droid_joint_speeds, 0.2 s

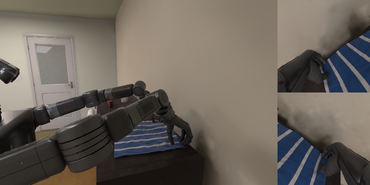R joints 113 14 -106 55 -94 67 -133, 676 -106 15, 0 0 -100, 100 -7 0, 27, tips 15 26 124, 21 68 126, 4 68 125, -12 69 122, -28 71 109. L joints 103 16 -85 49 75 -71 30, 694 130 16, 0 0 -100, -100 7 0, 28, tips 15 -25 124, 21 -68 125, 4 -68 126, -12 -69 122, -28 -71 109. Torso joints 313. Camera 345 -585 346, 30 93 -20, 95 -31 0

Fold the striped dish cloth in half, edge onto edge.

[0.00, 0.01, 0.00, 0.02, -0.01, 0.00, 0.01, 0.71, 0.000, 0.000, 0.000, 0.000, 0.000, 0.000, 0.000, 0.008, 0.002, 0.000, 0.000, 0.000, 0.000, 0.000, 0.000, -0.01, 0.00, 0.00, 0.00, 0.00, 0.01, 0.00, 0.71, 0.000, 0.000, 0.000, 0.000, 0.000, 0.000, 0.000, 0.000, 0.000, 0.000, 0.000, 0.000, 0.000, 0.000, 0.000, 0.000]
